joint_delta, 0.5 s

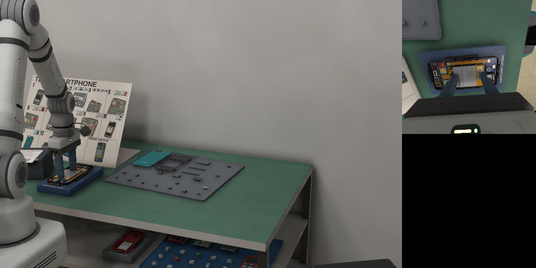R joints -15 21 126 0 32 -77, 456 105 847, 0 0 -100, -100 -4 0, 55. Torso joints 432. Base. Camera -952 -996 1539, 87 39 -31, 41 -91 -1

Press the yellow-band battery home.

R499514502500485501500 B500500500
